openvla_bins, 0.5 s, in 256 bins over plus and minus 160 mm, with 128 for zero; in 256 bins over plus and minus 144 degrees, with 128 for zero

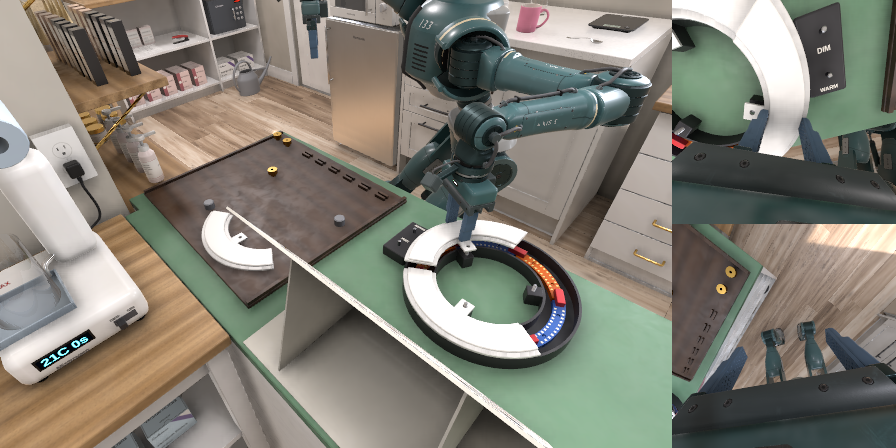R -62 -506 1093, 5 76 65, -4 -65 76, 110. L 236 4 739, 5 75 65, -24 -63 74, 44. Base. Camera 559, -5 -76 -65

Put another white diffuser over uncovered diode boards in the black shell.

128 128 128 128 128 128 255 129 136 134 128 128 128 78 128 128 128
